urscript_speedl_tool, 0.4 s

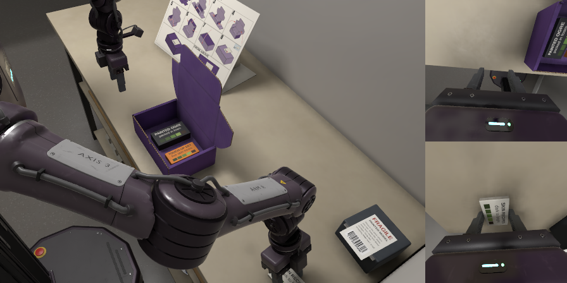R 223 807 278, 22 93 -30, 78 1 62, 55. L -253 698 828, 0 100 0, 54 0 -84, 54. Base. Camera 1665, 4 76 65, 100 -6 0

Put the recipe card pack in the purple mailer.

speedl(in_tool([-0.002, -0.004, -0.004, 0.00, 0.00, 0.00]), a=5) # right
rq_move(151) # right
speedl(in_tool([0.000, 0.000, 0.000, 0.00, 0.00, 0.00]), a=5) # left
rq_move(130) # left
set_base([0.000, 0.000, 0.000])
